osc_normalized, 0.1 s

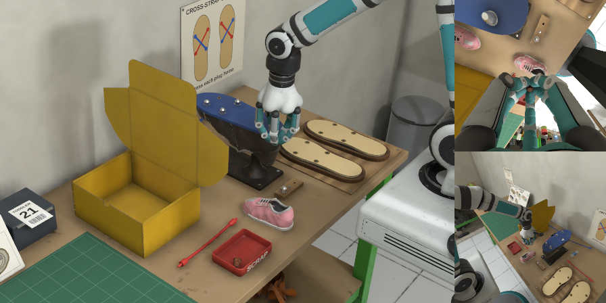R 480 54 1035, 1 -1 -100, -88 48 -1, 10, tips 0 -14 146, 11 -5 147, 7 10 146, -8 10 146, -13 -5 147. Base. Camera -311 1224 1906, 52 -65 -55, -77 -64 3

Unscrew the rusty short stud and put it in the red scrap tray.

[-0.081, 0.105, -0.063, -0.001, -0.012, -0.026, 1.00, 0.000, 0.000, 0.000, 0.000, 0.000, 0.000, 0.000, 0.000, 0.000, 0.000, 0.000, 0.000, 0.000, 0.000, 0.000, 0.000, 0.000, 0.000]
